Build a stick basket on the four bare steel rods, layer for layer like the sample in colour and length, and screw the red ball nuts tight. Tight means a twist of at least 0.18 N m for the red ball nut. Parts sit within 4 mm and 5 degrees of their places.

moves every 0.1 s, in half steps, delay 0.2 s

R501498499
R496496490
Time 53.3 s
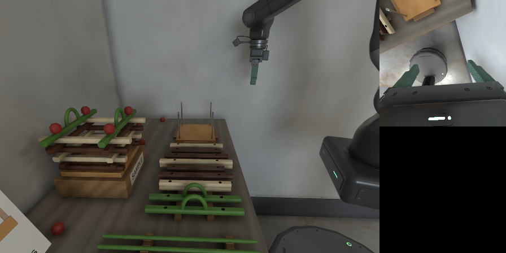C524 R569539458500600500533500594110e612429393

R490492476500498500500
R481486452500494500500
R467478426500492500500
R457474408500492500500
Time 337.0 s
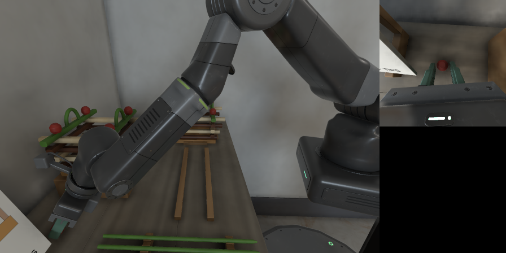C524 R425596328443582493487500599032e524482339

hold
R501498501500500500482
hold
hold
hold
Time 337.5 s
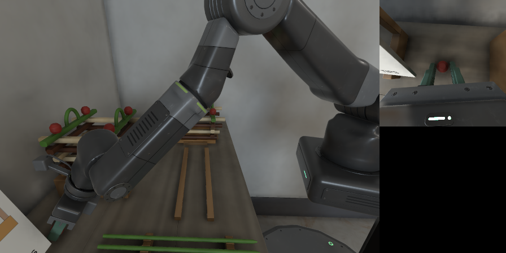C524 R425596328443582493487500599032e524484339

hold
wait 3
R513484502
R523468503
R532452504
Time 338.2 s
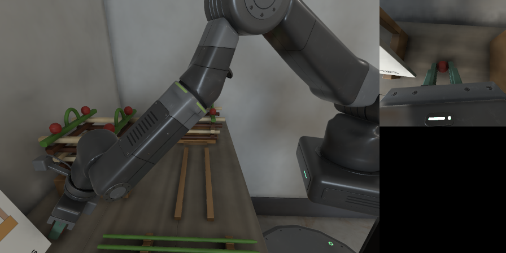C524 R425596328443582493487500599025e524484339

R541442507
R547436507
R547436507
R545436506
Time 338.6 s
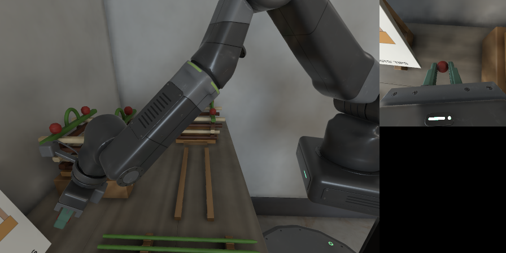C524 R431587329443582493487500599025e529474340

R545436506
R547438507
R547436507
R547432507500494500500
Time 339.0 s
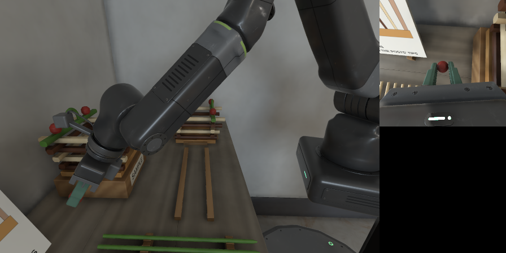C524 R441573330443582493487500599025e539460342

R549430510500486500500
R555430524500478500500
R556428537501470499500
R553432551500464497500
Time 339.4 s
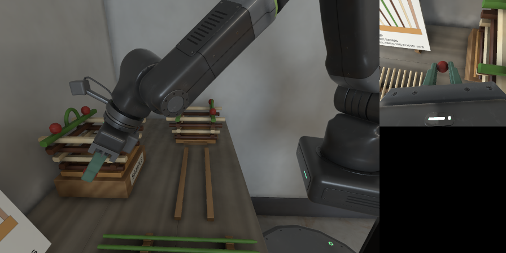C524 R451558332443582490482500598025e551448346

R549442564499462499500
R545452574500460500500
R543458587501454499500
R540464601499448499500
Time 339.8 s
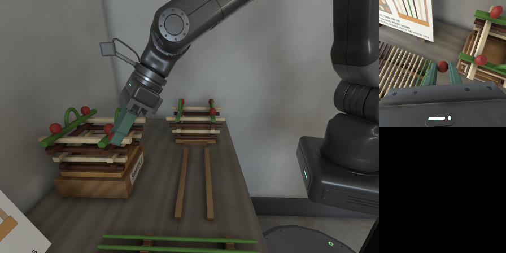C524 R463544342448582476458500591025e565436358

R537472609499446499500
R535482612500446500500
R530490613500446500500
R527496616500444500500
